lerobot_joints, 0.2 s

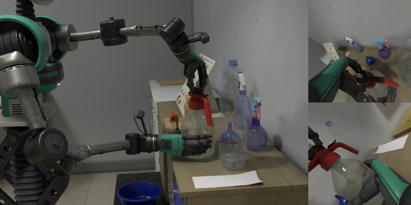R joints 16 19 -48 86 105 52 10, 567 -75 932, 87 49 0, 49 -87 2, 96, tips 15 -15 121, 21 108 122, 4 108 123, -13 107 122, -28 104 102. L joints 98 -13 -93 47 61 -102 105, 569 -73 1097, 0 0 -100, -65 -76 0, 38, tips 15 -21 124, 23 -74 126, 6 -74 125, -10 -40 65, -21 -39 59. Torso joints 339. Base. Camera 363 -1371 1331, 5 98 -21, 100 -6 -5
{"right_j1.pos": 15.7, "right_j2.pos": 18.8, "right_j3.pos": -48.3, "right_j4.pos": 86.1, "right_j5.pos": 105.4, "right_j6.pos": 51.6, "right_j7.pos": 9.9, "right_grip.pos": 100, "right_thumb_x.pos": 15.3, "right_thumb_y.pos": -14.6, "right_thumb_z.pos": 120.7, "right_index_x.pos": 21.1, "right_index_y.pos": 108.4, "right_index_z.pos": 121.7, "right_middle_x.pos": 3.9, "right_middle_y.pos": 107.6, "right_middle_z.pos": 123.4, "right_ring_x.pos": -12.8, "right_ring_y.pos": 106.9, "right_ring_z.pos": 122.1, "right_little_x.pos": -27.7, "right_little_y.pos": 104.0, "right_little_z.pos": 102.4, "left_j1.pos": 97.6, "left_j2.pos": -13.0, "left_j3.pos": -92.8, "left_j4.pos": 46.9, "left_j5.pos": 60.9, "left_j6.pos": -101.7, "left_j7.pos": 105.4, "left_grip.pos": 40, "left_thumb_x.pos": 15.3, "left_thumb_y.pos": -21.2, "left_thumb_z.pos": 124.0, "left_index_x.pos": 23.3, "left_index_y.pos": -74.5, "left_index_z.pos": 125.6, "left_middle_x.pos": 6.4, "left_middle_y.pos": -74.0, "left_middle_z.pos": 124.9, "left_ring_x.pos": -9.8, "left_ring_y.pos": -40.5, "left_ring_z.pos": 65.1, "left_little_x.pos": -21.4, "left_little_y.pos": -38.8, "left_little_z.pos": 59.2, "t1.pos": 338.9, "forward.pos": 0.0, "left.pos": 0.0, "turn_left.pos": 0.0}

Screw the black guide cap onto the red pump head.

{"right_j1.pos": 15.6, "right_j2.pos": 18.8, "right_j3.pos": -48.2, "right_j4.pos": 86.3, "right_j5.pos": 105.7, "right_j6.pos": 51.6, "right_j7.pos": 10.0, "right_grip.pos": 96, "right_thumb_x.pos": 14.5, "right_thumb_y.pos": -1.6, "right_thumb_z.pos": 122.7, "right_index_x.pos": 21.1, "right_index_y.pos": 97.4, "right_index_z.pos": 125.7, "right_middle_x.pos": 3.5, "right_middle_y.pos": 103.8, "right_middle_z.pos": 123.9, "right_ring_x.pos": -12.8, "right_ring_y.pos": 99.9, "right_ring_z.pos": 123.1, "right_little_x.pos": -27.8, "right_little_y.pos": 102.5, "right_little_z.pos": 103.7, "left_j1.pos": 97.6, "left_j2.pos": -13.0, "left_j3.pos": -92.8, "left_j4.pos": 46.9, "left_j5.pos": 60.9, "left_j6.pos": -101.7, "left_j7.pos": 105.4, "left_grip.pos": 19, "left_thumb_x.pos": 18.3, "left_thumb_y.pos": -56.2, "left_thumb_z.pos": 112.0, "left_index_x.pos": 22.3, "left_index_y.pos": -57.5, "left_index_z.pos": 121.6, "left_middle_x.pos": 5.4, "left_middle_y.pos": -58.0, "left_middle_z.pos": 119.9, "left_ring_x.pos": -9.8, "left_ring_y.pos": -40.5, "left_ring_z.pos": 62.2, "left_little_x.pos": -20.4, "left_little_y.pos": -39.8, "left_little_z.pos": 56.2, "t1.pos": 338.9, "forward.pos": 0.0, "left.pos": 0.0, "turn_left.pos": 0.0}
